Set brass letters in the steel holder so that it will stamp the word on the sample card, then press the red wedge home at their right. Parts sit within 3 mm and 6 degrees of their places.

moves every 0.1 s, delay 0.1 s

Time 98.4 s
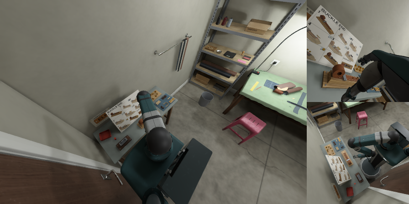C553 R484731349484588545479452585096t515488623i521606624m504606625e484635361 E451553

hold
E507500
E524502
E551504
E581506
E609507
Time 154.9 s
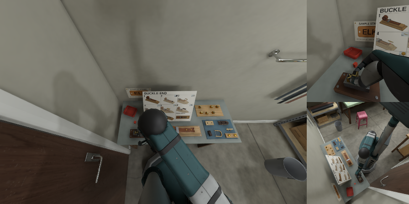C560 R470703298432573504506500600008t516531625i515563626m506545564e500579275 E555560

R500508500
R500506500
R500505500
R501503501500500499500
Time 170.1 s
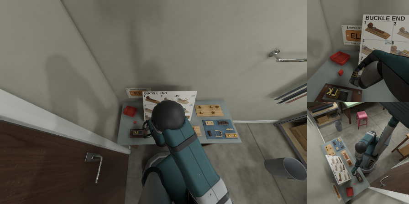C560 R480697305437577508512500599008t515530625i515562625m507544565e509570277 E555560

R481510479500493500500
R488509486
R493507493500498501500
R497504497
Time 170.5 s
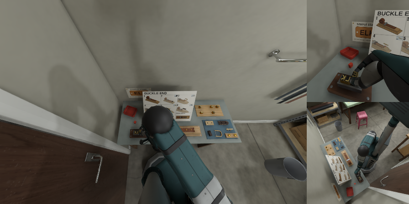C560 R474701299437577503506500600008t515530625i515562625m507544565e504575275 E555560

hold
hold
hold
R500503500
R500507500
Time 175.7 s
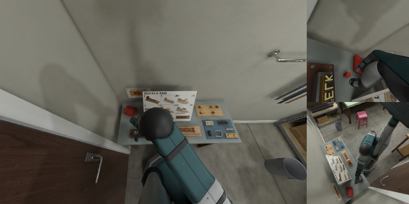C560 R464703317503597525421487560013t515526624i515567626m506544574e502570272 E555560

R494507509509484487500
R495507507507487490500
R496508505505489492500
R497507504504492494500
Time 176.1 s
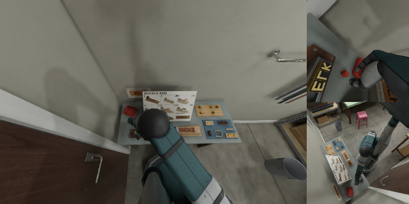C560 R462706321513592538408496540013t515526624i515567626m506544574e501574272 E555560

R498507502503495496500
R499505501
hold
R500500500500500500500
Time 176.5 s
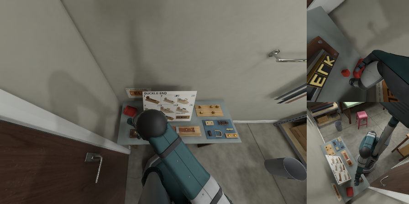C560 R461708322515590541406500534013t515526624i515567626m506544574e500576273 E555560

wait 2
R499505500
R497510500
R496515501500499500500
R496517501
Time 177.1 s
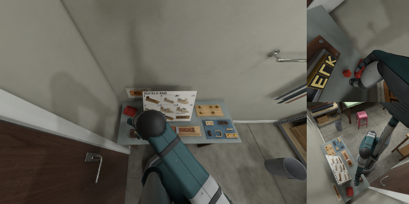C560 R460711322515590541406500533014t515526624i515567626m506544574e499579274 E555560

R497515501
R498510500
hold
R500501499
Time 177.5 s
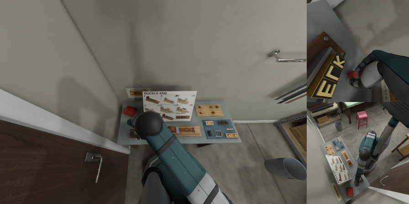C560 R459717323514590541405500533014t515526624i515567626m506544574e498584275 E555560

hold
hold
Rt500505500i500493500
hold
Rt500505500i501493499
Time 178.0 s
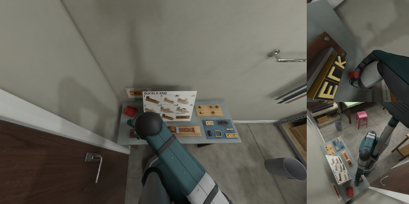C560 R459717323514590541405500533008t515530624i515562626m506544574e497584275 E555560

Rt500504500i501493499
Rt500504500i501494500
Rt500501499i500498499
Rt500502499m500500498
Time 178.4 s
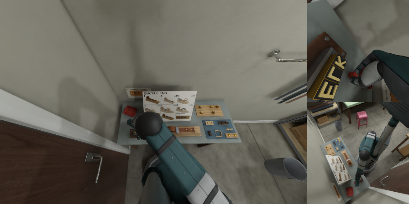C560 R459717323514590541405500533004t515531625i516559626m506544574e497584275 E555560

Rm501500497
hold
Rm500500498
hold
R500499499
R500497496
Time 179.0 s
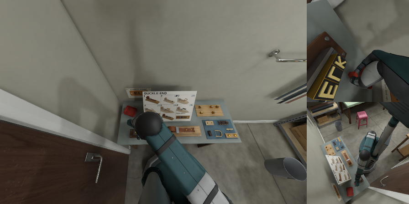C560 R459717323514590541405500533005t515531624i516559625m506544571e497584275 E555560

R501497494500499500500
R501500494
R500503496499501501500
R500503499495505502500
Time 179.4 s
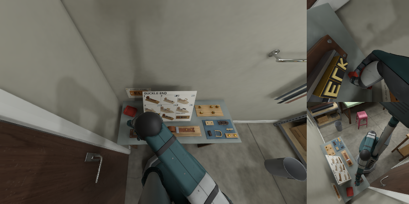C560 R460717321514590541405500532005t515531624i516559625m506544571e497583274 E555560

R500501501491510504500
R500500503486517506500
R500500503484522509500
R501499503484525511500
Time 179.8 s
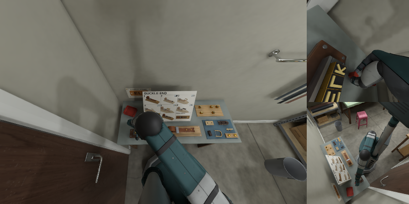C560 R459717321513596524413500549005t515532624i516559625m506544571e498583275 E555560

R502499503485526512500
R502500503486527514500
R503501503487528515500
R504501502489527516500
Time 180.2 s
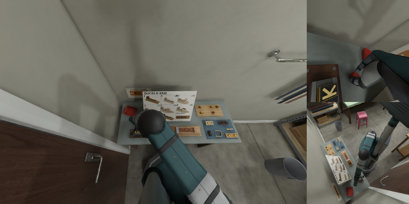C560 R459718321499600500438499579004t515532624i516559625m506544571e500583277 E555560

R504501501491527518500
R504501500492526519500
R505502500494525521500
R505503499496524523500
